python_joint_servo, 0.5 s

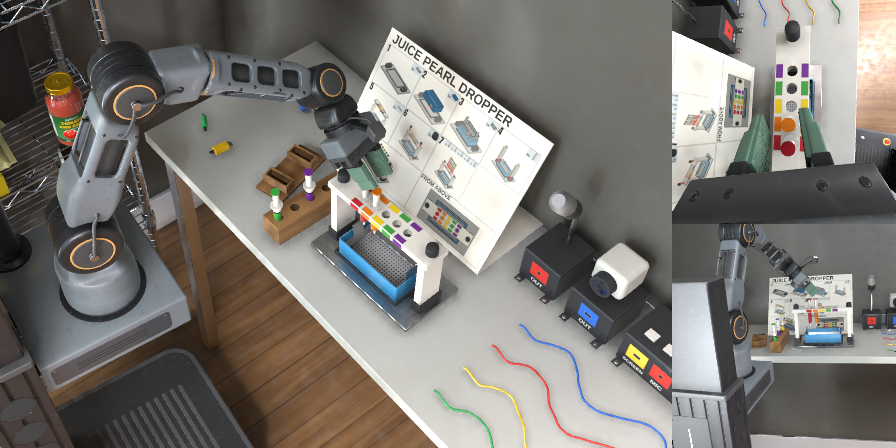R joints 8 17 101 132 -52 91, 534 -182 240, 21 -62 -76, -95 -31 -1, 32. Torso joints 517. Base. Camera -121 -1059 1471, 34 52 -78, 84 -55 0
arm.servo_j([0.148, 0.296, 1.768, 2.302, -0.902, 1.590])
arm.gripper.move(0.032)
torso.move(0.517)
base.move(0.000, 0.000, 0.000)

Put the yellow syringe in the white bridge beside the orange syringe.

arm.servo_j([-0.107, 0.274, 1.817, 2.270, -0.992, 1.728])
